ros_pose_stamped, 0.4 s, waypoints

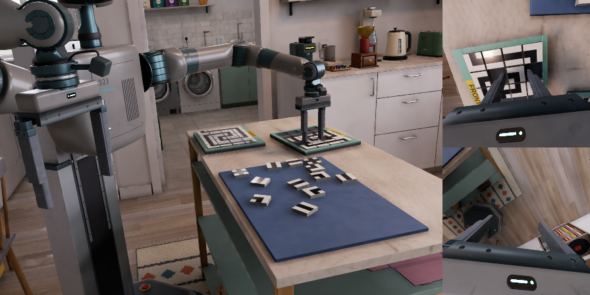R 398 -450 259, 0 0 -100, 0 -100 0, 128. L 530 593 37, 0 0 -100, -68 -73 0, 60. Base. Camera 913 -889 509, -45 84 -31, 89 45 -7
right_pose: {position: {x: 0.3977, y: -0.4498, z: 0.2588}, orientation: {x: 1.000, y: 0.000, z: 0.001, w: 0.001}}
right_gripper: {position: 0.1280}
left_pose: {position: {x: 0.5304, y: 0.5933, z: 0.0369}, orientation: {x: -0.930, y: 0.368, z: 0.001, w: 0.001}}
left_gripper: {position: 0.0598}
base: {forward: 0.0000, left: 0.0000, turn_left: 0.000}

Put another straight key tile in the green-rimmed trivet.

right_pose: {position: {x: 0.3978, y: -0.4506, z: 0.2585}, orientation: {x: 1.000, y: 0.000, z: 0.000, w: 0.001}}
left_pose: {position: {x: 0.5351, y: 0.5397, z: 0.0669}, orientation: {x: -0.929, y: 0.371, z: 0.001, w: -0.003}}
base: {forward: 0.0002, left: -0.0002, turn_left: 0.000}
